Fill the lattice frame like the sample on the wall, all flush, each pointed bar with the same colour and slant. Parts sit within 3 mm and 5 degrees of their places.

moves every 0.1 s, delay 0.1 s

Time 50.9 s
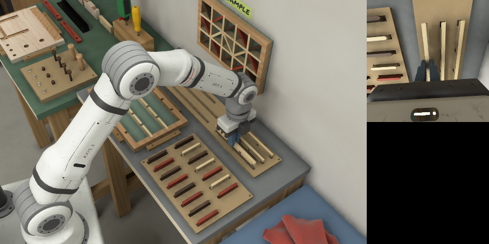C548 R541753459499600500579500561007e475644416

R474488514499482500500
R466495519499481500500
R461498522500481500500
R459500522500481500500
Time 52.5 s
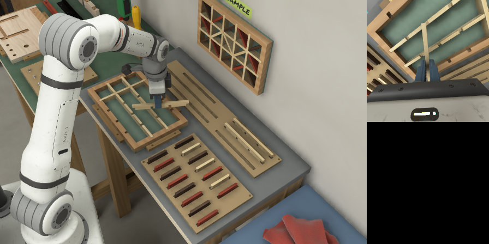C548 R478748493501600499483501599007e443635427

R460502522501481500500
R464506520500481500500
R470508517500481500500
R478510512500483501500
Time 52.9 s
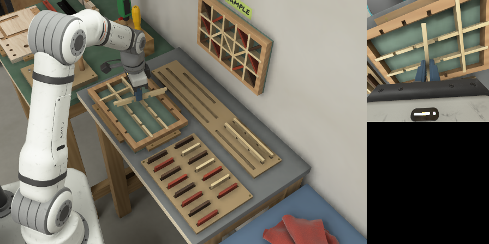C548 R462750502501600500457501590007e438636432

R486509508500487501500
R493506504500492500500
hold
hold
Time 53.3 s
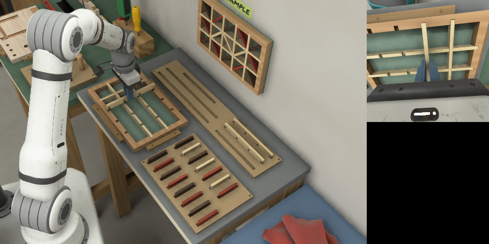C548 R457753505501600500443500582007e437637434

hold
R500503500
R500505500
R500506499
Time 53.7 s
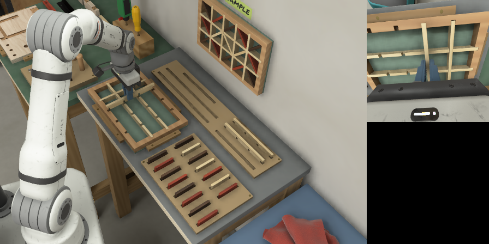C548 R457754505501600500443500582007e437638435

R500505498
R500505500
R500505502500501500500
R500504501500500500500
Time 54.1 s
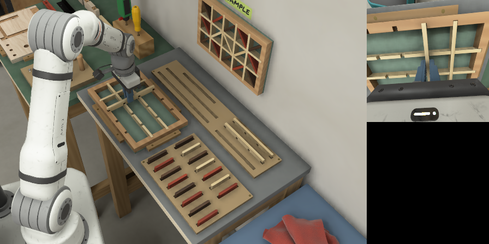C548 R457756504501600500443501582007e437638435

R501502499
R500502499501499500500
R499502500
R499502500500500500500
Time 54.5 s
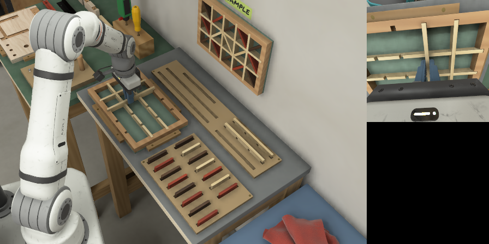C548 R457757504501600501442500582007e437639436

R500503499500501500500
R500503500
R500504500499500501500
R500504500
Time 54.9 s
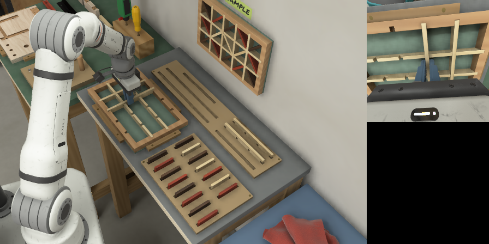C548 R457758504501600501443500582007e437639436

R500504500
hold
hold
R500501500500500500513
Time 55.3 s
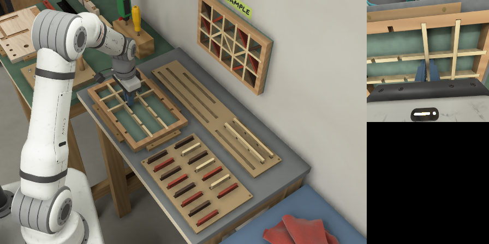C548 R457759504500600500443500582007e438640437

hold
hold
hold
hold
R500499500
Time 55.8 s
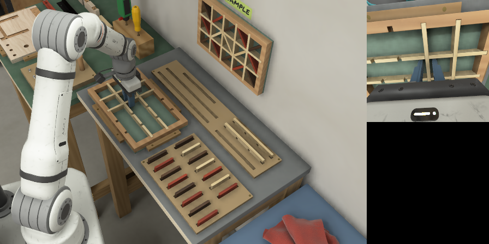C548 R457760504500600500443500582020e438640438

R500498500
R500491500
R501484500500501500500
R505478498500505500500
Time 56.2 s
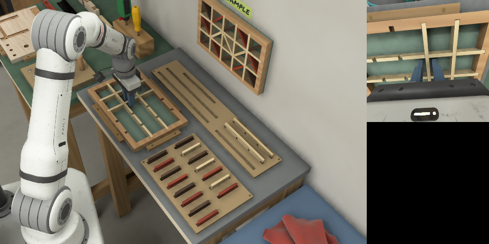C548 R457757504500600500443500582020e438639437

R511478495500511500500
R520483490500516500500
R528491487500518500500
R537497483500519500500
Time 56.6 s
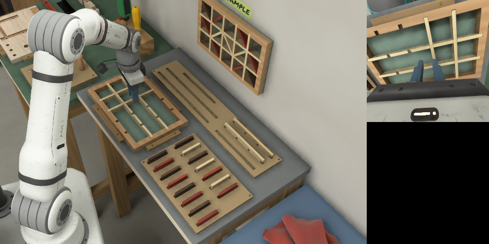C548 R465749501500600500461500592020e439636431

R542499481500519500500
R544500480500519500500
R544500480500519500500
R544500480499519500500
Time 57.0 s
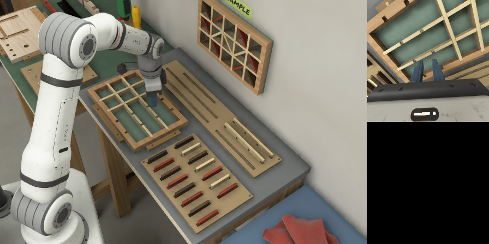C548 R483749493499600500487500599020e447636427

R544500480499518500500
R544500480500518500500
R543500480500519499500
R543500480500519499500
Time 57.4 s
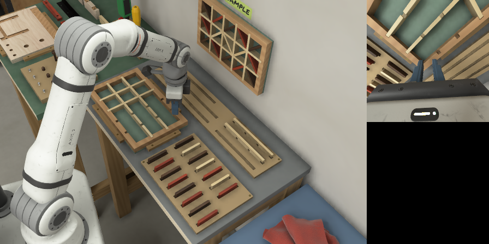C548 R501749485499600500514500599020e455637425

R544500480500519500500
R544500480500519500500
R544499480500519499500
R544500480500519499500
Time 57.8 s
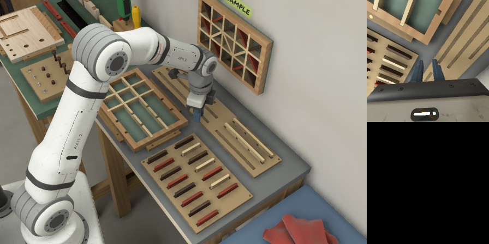C548 R517749478499600500538500593020e462640423

R544500480500519500500
R544502480499519500500
R543503480499519500500
R539506482500519499500
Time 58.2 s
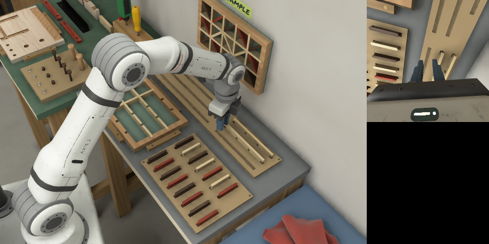C548 R536750470499600500562501579020e471644421

R533508485500518499500
R524510489500516499500
R515510493500514500500
R507506496500508500500
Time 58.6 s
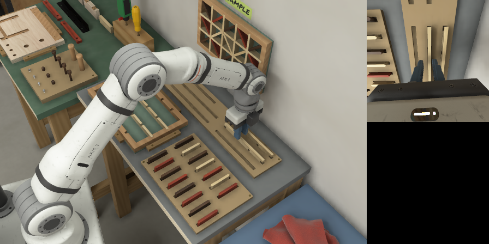C548 R549754464499600500581501559020e481650420

hold
hold
R500500500
R500502500
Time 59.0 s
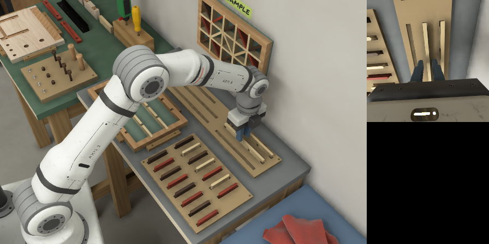C548 R549754464499600500582501557020e482651420

R500508501
R499514501
R499513501
R500508500
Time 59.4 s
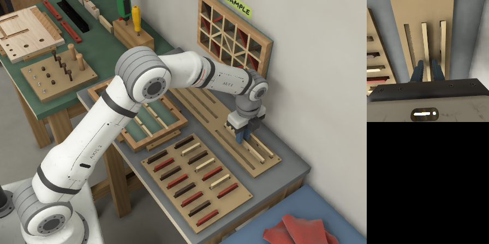C548 R549758464499600500582501558020e483652420

hold
hold
R500500500500500500480
hold
hold
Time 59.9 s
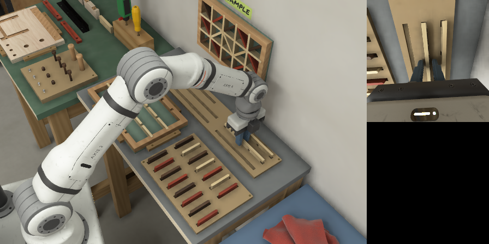C548 R549760464499600500582501558020e483653421

hold
hold
hold
hold
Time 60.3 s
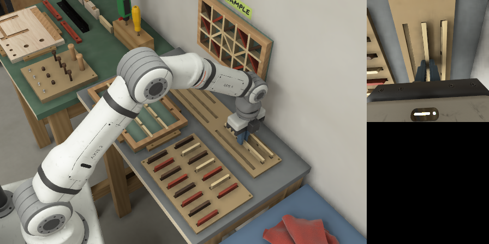C548 R549760464499600500582501558007e483653421

hold
R500492500
R499484500
R495476501500495500500
R489475503500489500500
R482480507500485500500
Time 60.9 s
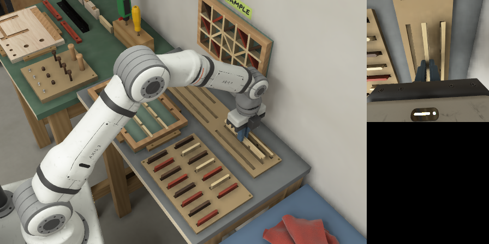C548 R549754464499600500580501560007e481651420

R474488509500483500500
R467495512500481500500
R462498513500481500500
R460500514500481500500
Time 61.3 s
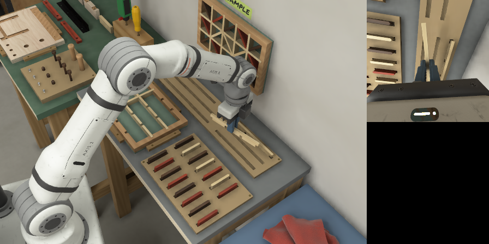C548 R537748468500600500561500579007e471643420

R459500514500481500500
R460500514500481500500
R460499514500481500500
R460499515500481500500
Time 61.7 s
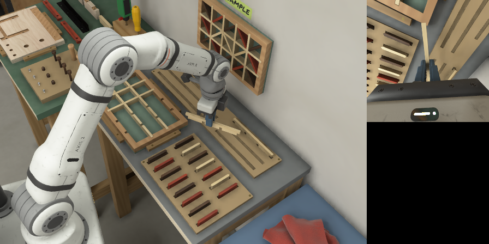C548 R520748474500600500537500593007e462639421

R460500515500481501500
R460500514500481501500
R460500514500481500500
R460499514500481500500
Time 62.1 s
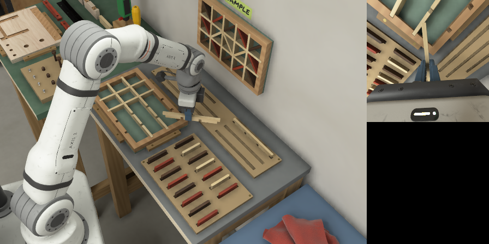C548 R503749480500600500510500599007e454635422

R460499514500481500500
R460499514500482500500
R460500514500482500500
R460501515500481501500
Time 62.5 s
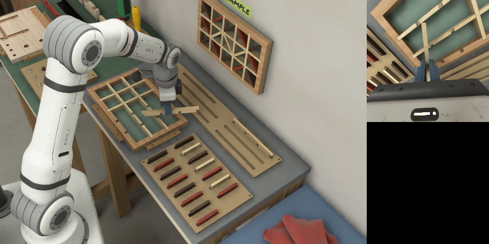C548 R486748485501600500483500599007e446633423

R461503514500481501500
R465505513500481500500
R470507511500481500500
R478509508500483500500
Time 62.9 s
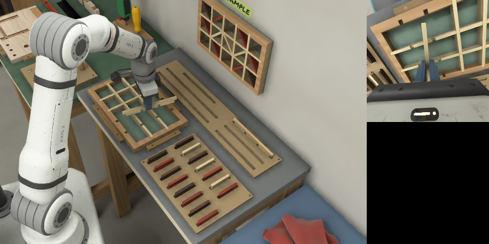C548 R471750491501600500457501590007e440633425

R486509505501487500500
R493506502501492500500
hold
hold
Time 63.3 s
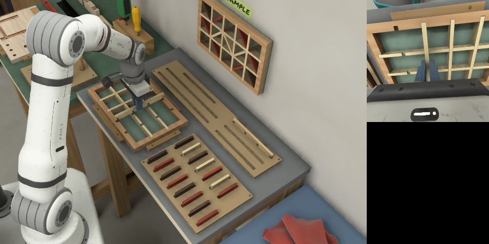C548 R466753493501600501443500582007e439634427

hold
R500502501
R501505501
R501507500
R500506498
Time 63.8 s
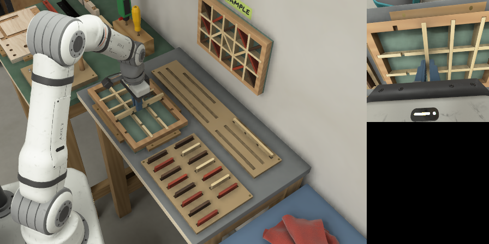C548 R466754493501600501443500582007e440634428

R499505499
R500505501
R501504501
R501502499500499500500
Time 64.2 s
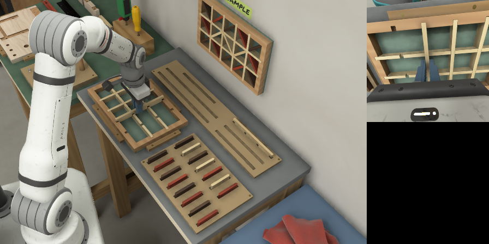C548 R466757493501600500443500582007e440635429

R500502499
R499502500
R499503500500501500500
R500502499
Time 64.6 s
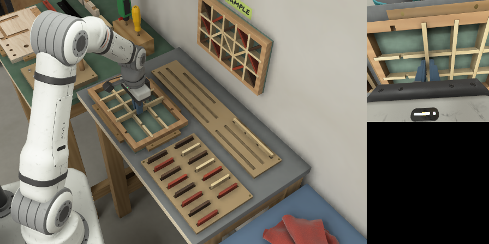C548 R466758493501600501442500582007e440635430

R500503499
R499504500499499501500
R500504501
R500504500499500501500
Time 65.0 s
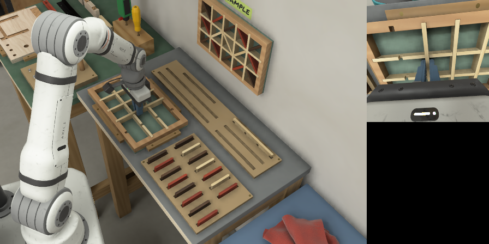C548 R466759493500600500442500582007e441636431

hold
hold
R500500500500500500513
hold
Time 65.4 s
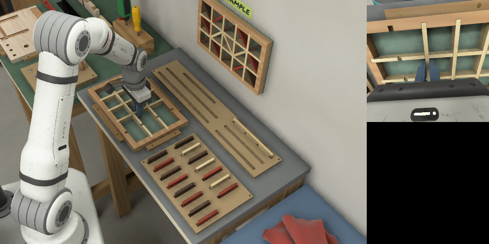C548 R466760493500600499442500582007e441636431

hold
R500500500
R500499500
R500492500
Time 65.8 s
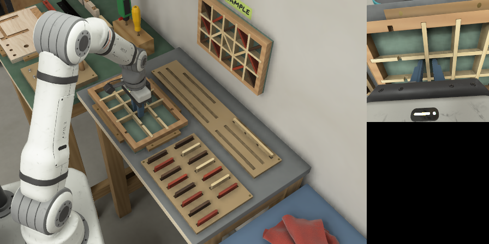C548 R466760493500600499442500582020e441636431

R501484500500501500500
R505478499500506500500
R511478497500511500500
R520483495500515500500
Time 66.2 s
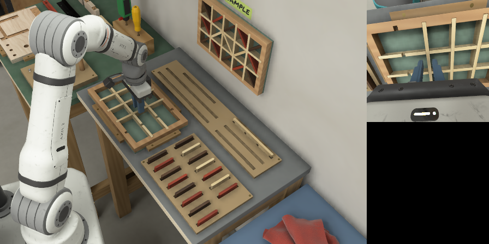C548 R468752492500600499449500586020e441634427

R528491492500518500500
R536497490500519500500
R541499489500519500500
R543500488500519500500
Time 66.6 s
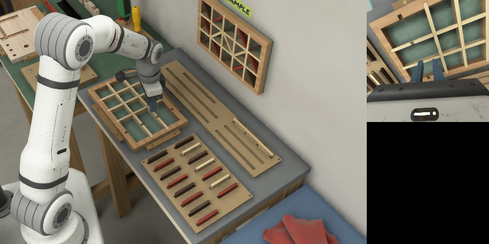C548 R480749489499600500470500595020e444634425

R543500488500519500500
R543500488500519500500
R544500488500519499500
R544500488500519499500
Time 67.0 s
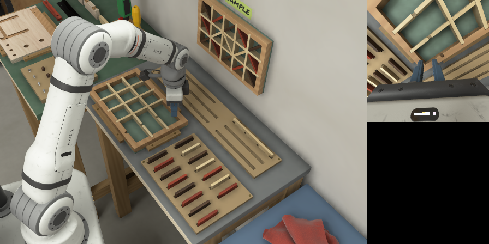C548 R500750484499600500501500600020e455637424

R543500488500518499500
R543500488500519500500
R543500488500519500500
R543500488499519500500
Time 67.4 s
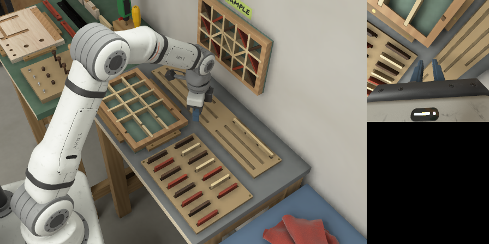C548 R518749479499600500528500596020e464641423

R543500488499519499500
R544500488500519499500
R544500488500519500500
R543501488500519500500
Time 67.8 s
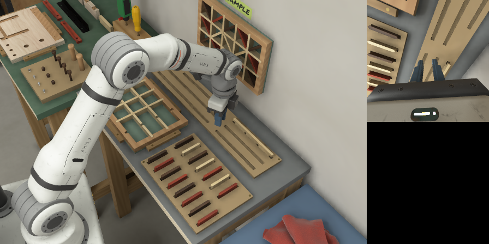C548 R534749475499600500550501586020e471645423

R542504489500519499500
R538506490500518499500
R533508491500518500500
R524510493500517500500
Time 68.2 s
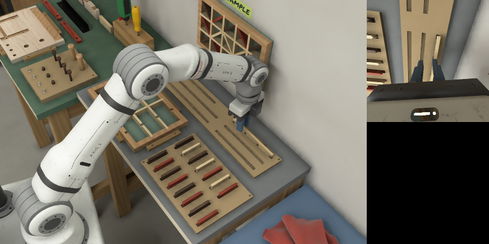C548 R551751470499600500571501570020e481652423

R515509496500514499500
R507505498500508499500
hold
hold
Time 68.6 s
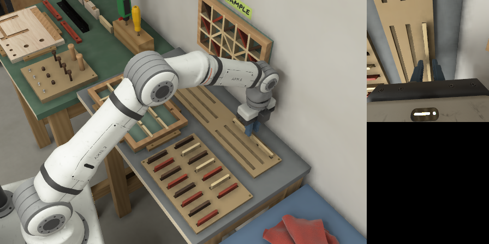C548 R557754469499600500582501557020e486657423

hold
hold
R500508500
R499514501
R499514501
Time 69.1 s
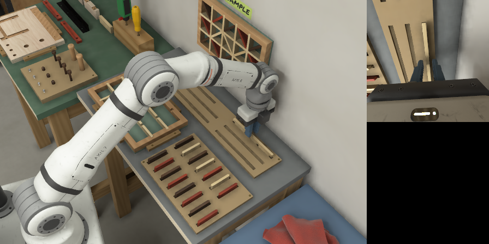C548 R557757469499600500582501557020e487658423

R500508500
hold
hold
R499499500500500500480
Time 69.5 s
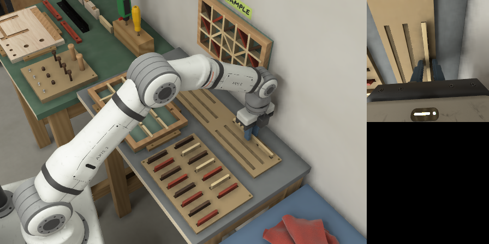C548 R557759469499600500582501557020e488659424

hold
hold
hold
R500500500
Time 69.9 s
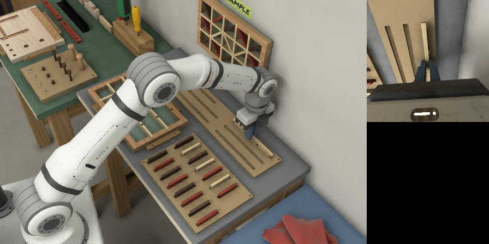C548 R557759469499600500582501557008e487659424

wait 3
R500493500
R500485500500499500500
R496477501500495499500
R490476502500489499500
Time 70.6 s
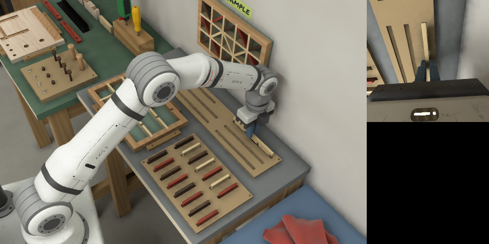C548 R557755469499600500581501558007e486657423

R481480503500485500500
R474488503500482501500
R468495505500481500500
R463499506500481500500
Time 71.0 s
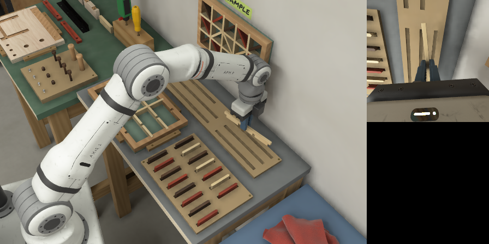C548 R548749470500600500566500575007e478649422

R460499506500481500500
R460499506500481500500
R460499506500481500500
R460500506500481501500
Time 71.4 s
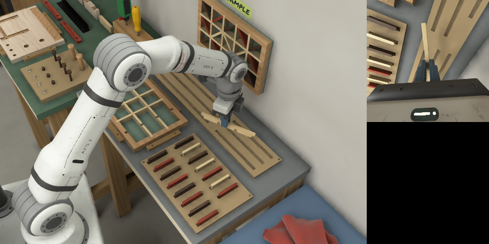C548 R532749473500600500543500590007e469642421

R461500506500481501500
R461500506500482500500
R460499506500481500500
R460499506500481500500
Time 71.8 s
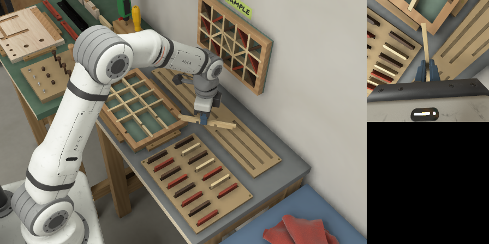C548 R515749475500600500518500598007e460637420

R461499506500481500500
R461500506500481500500
R460500506499481500500
R460500506499482501500
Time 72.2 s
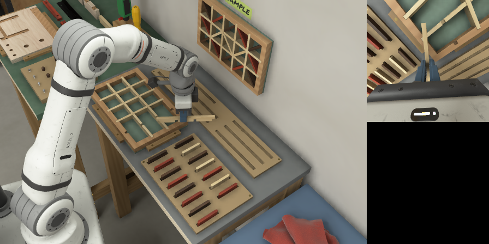C548 R499749477501600500490500599007e451633420

R461501506500482501500
R462502506500481500500
R465505505500481500500
R470507505500481500500
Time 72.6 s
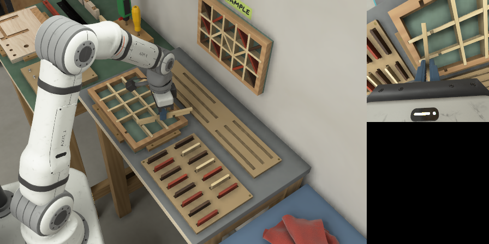C548 R485749479501600500467500594007e445632419

R479509503500483501500
R486508502500486500500
R493506501
R497502501500498500500
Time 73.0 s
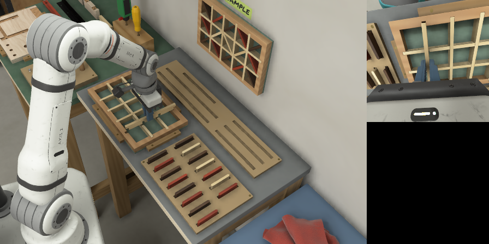C548 R474753481501600500443501582007e442631421

R500500500
hold
hold
hold
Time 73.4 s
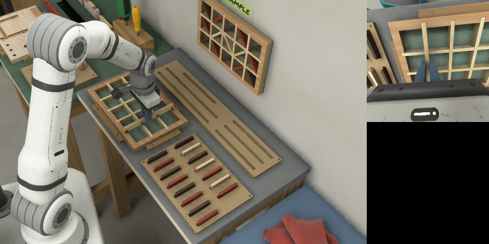C548 R474753481501600500443500582007e442631421

R501502501
R501505501
R500506500
R500505498
R499506499
